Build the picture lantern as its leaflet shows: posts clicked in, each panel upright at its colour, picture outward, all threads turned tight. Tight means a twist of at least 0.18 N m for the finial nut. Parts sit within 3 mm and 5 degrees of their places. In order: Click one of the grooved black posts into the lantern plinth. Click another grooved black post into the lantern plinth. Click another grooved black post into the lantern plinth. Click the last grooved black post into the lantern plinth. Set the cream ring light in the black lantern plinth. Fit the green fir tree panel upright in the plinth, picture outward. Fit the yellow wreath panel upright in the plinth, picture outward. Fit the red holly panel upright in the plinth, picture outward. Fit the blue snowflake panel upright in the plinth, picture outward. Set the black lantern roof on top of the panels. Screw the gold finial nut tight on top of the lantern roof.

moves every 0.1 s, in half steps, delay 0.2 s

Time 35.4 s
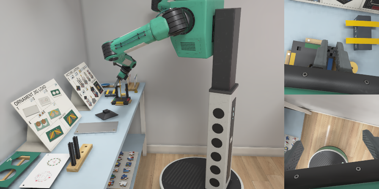C519 R617542744485594532596506528110e533484718 L445627679442581508513500599015e456547591

L501512496
L501498496
L501492496
L501486496
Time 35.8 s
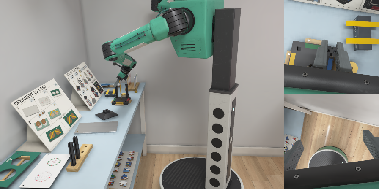C519 R616543744485594532596506528110e532484718 L445627679442581508513500599015e456547591

hold
hold
hold
hold
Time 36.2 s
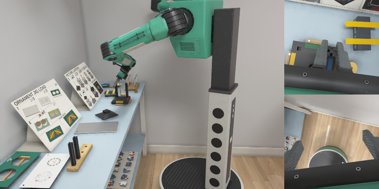C519 R616542744485594532596506528110e533484718 L444625679442581508513499599015e456546590

L501504497
L501508497500500500515
hold
hold
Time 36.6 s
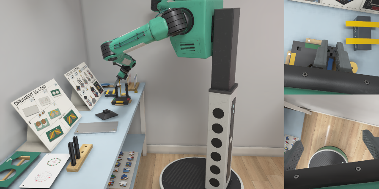C519 R616542744485594532596506528110e533484718 L444627679442581508513500599015e456547590

hold
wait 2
L501474497
L501448496
L500424485
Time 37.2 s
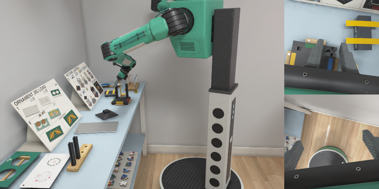C519 R616542744485594532596506528110e533484718 L444627679442581508513500599030e456547590

L499416469500496500503
L494420441500488500500e472456456
L491432417499482498504e471460440
L488446401499478498500
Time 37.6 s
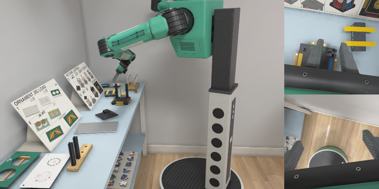C519 R616542744485594532596506528110e533484718 L444610675442581507511499599033e450537583

L488458393500476500503
L488468388500474500500
L488474387497474499503
L488478387497472499500
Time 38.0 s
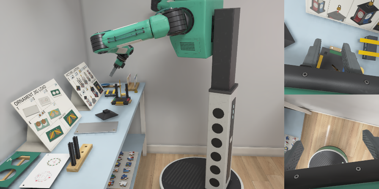C519 R616542744485594532596506528110e533484718 L441598653442581498495499600039e445532565

L487480385499472498503
L489484384500474500500e501488410
L489486384500474500500e506484410
L490488386499474498500e511484415
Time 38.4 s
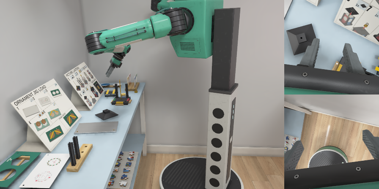C519 R616542744485594532596506528110e533484718 L438594628445582486475499597045e444530545

L489488384499472498500
L490488388500474500500
L490488388498474501500
L490488388497474499500
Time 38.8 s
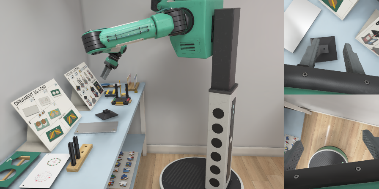C519 R616542744485594532596506528110e533484718 L436592606448582477458499591045e447527529

L490488388499474498500
L491490390500474500500
L490492388500474500500
L491492390500474500500
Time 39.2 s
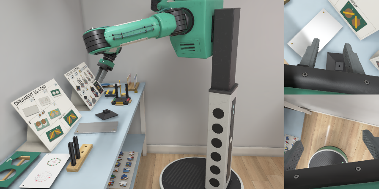C519 R616542744485594532596506528110e533484718 L433589578455583466439500580045e457522503

L491492390500474500500
L490494392500474500500
L491498390500474500500
L491500390499474498500
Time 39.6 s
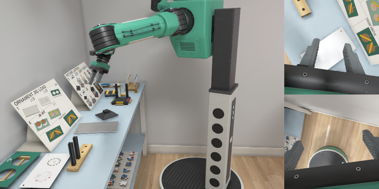C519 R616542744485594532596506528110e533484718 L430588556462583459426500568045e466519490

L491502390500474500500
L492504392500476500500
L493506389500474500500
L492508392500474500500
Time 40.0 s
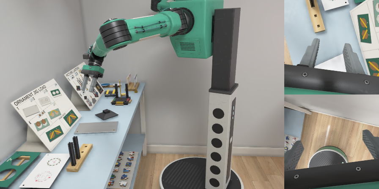C519 R616542744485594532596506528110e533484718 L427588532471583453414500552045e479514476

L492512394500476500500
L493518395500476500500e533492479
L493524395500474500500e526496483
L492534400503476501500e515500489
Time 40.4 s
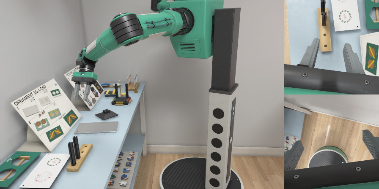C519 R616542744485594532596506528110e532484718 L425591504483583448405501532045e492510468

L493546410501480502500
L496558434500488500500
L498566459500494500500
L500562479
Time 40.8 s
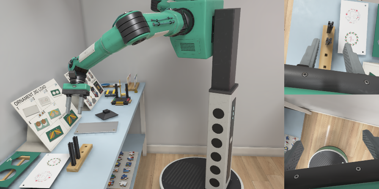C519 R616542744485594532596506528110e532484718 L423599485491584446401500516045e495509466

L503550495
L503532501
L504518501
L503506501
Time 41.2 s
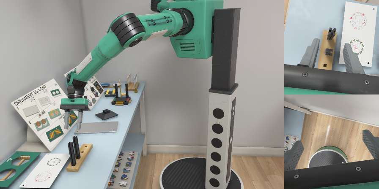C519 R616542744485594532596506528110e533484718 L422614479493584446401500514045e489512469

L503500501
hold
hold
hold
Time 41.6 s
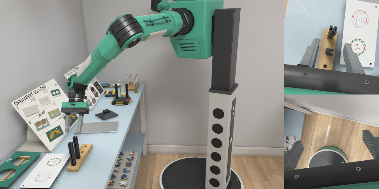C519 R616542744485594532596506528110e533484718 L422616479493584446401500514045e489512470

hold
L503496503
hold
L505496503
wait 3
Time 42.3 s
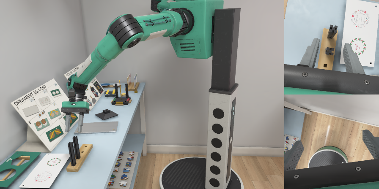C519 R616542744485594532596506528110e533484718 L422616479493584446401500514045e489512469

L501518502500498500490
L501538502500498500488
L500544500
L500538500
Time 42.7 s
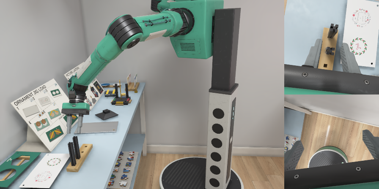C519 R616542744485594532596506528110e533484718 L422620479493584446401501513033e486513471

L503528501
L503514501
L504504501
hold
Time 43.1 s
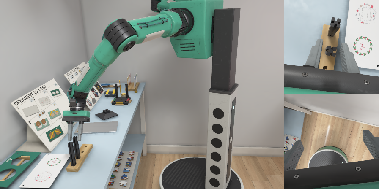C519 R616542744485594532596506528110e533484718 L422627479493584446401500513033e483516474

L503498501
L502498499500500500468
hold
hold
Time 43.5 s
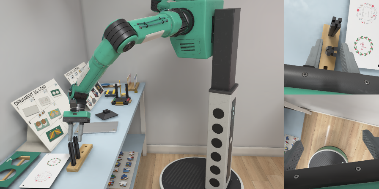C519 R616542744485594532596506528110e533484718 L422628479493584446401500513024e483516474

hold
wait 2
L503474501
L503448503
L506426513501502502500
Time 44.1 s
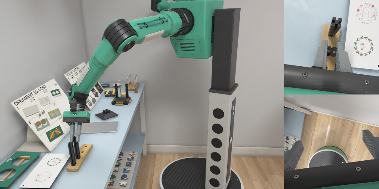C519 R616542744485594532596506528110e533484718 L422626479493584446401501513015e484515473

L509416529500506500500
L516420552498512501500
L519434574498518501500
L521448588500522500500
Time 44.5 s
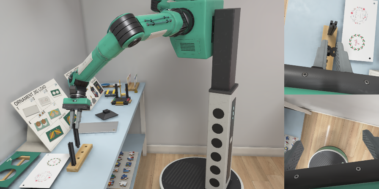C519 R616542744485594532596506528110e533484718 L423611484491584446401500517015e490511469

L523458595499526498500
L524468599499528498500
L526472603500528500500
L526476603500526500500
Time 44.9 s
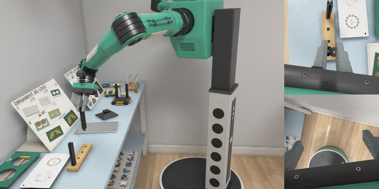C519 R616542744485594532596506528110e532484718 L428599506480584449407500537015e490510469

L524480604500526500500
L524482604500526500500
Re495502497 L524484604500526500500e448516541
L524486604500528500500e443514547
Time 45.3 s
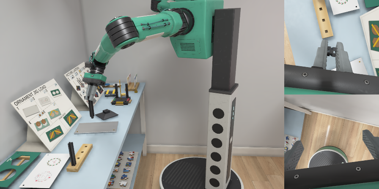C519 R616542744485594532596506528110e532484718 L433595530470584454417500555015e482515474

L524486606500528500500e441518554
L527492607500528500500e439522561
L524492604500526500500e439520567
L524494606500526500500
